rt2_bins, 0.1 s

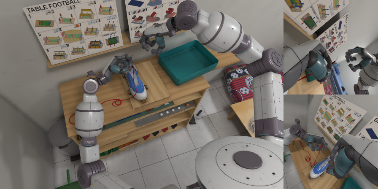R 775 -12 1198, -7 16 -98, 84 54 3, 3, tips 24 40 132, 27 73 134, 8 54 91. L 793 75 1132, -37 -92 13, -93 38 1, 0, tips 25 -51 133, 28 -66 135, 9 -56 79. Base. Camera 176 271 1826, 51 -20 -84, -37 -93 0

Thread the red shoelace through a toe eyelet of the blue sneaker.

0 129 130 131 127 129 130 245 128 128 128 128 128 128 128 128 128 128 128 128 128 128 128 255 128 128 128 128 128 128 128 128 128 128 128 128
